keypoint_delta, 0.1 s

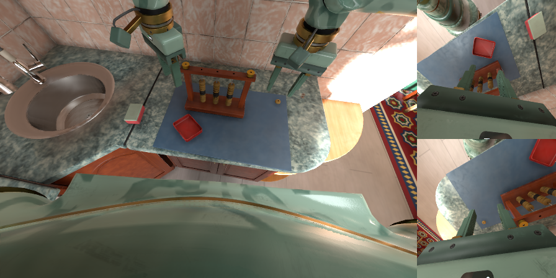R 203 288 298, 0 100 -1, -93 0 38, 48. L -102 273 330, 0 100 0, -62 0 79, 48. Base. Camera 559, 0 90 44, 100 0 0

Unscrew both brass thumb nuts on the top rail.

R485497537492500487506500512 L502505518532500516471501489 B500500500
